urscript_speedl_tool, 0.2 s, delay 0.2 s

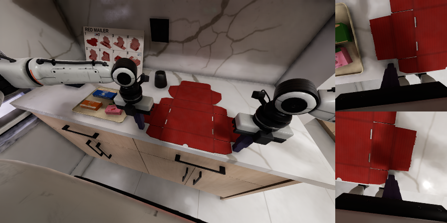R 266 413 186, -1 100 1, 97 1 -26, 0. L -116 415 290, 0 100 0, 97 0 -26, 0. Base. Head 16 48. Camera 1347, 0 74 67, 100 0 0

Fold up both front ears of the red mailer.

speedl(in_tool([-0.001, -0.002, -0.006, 0.00, 0.00, 0.00]), a=5) # right
rq_move(254) # right
speedl(in_tool([-0.003, 0.014, -0.005, 0.00, 0.00, 0.00]), a=5) # left
rq_move(254) # left
set_base([0.000, 0.000, 0.00])
set_head([0.00, 0.00])
